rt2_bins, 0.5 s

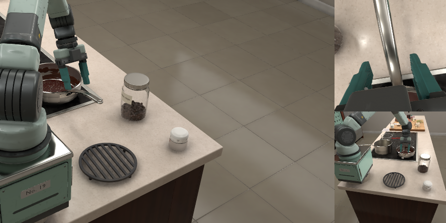R 363 276 129, 0 -47 -88, -100 0 0, 60. Camera -396 -899 1003, 59 58 -56, 75 -65 13

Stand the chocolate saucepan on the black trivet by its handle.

0 125 112 72 128 128 128 133
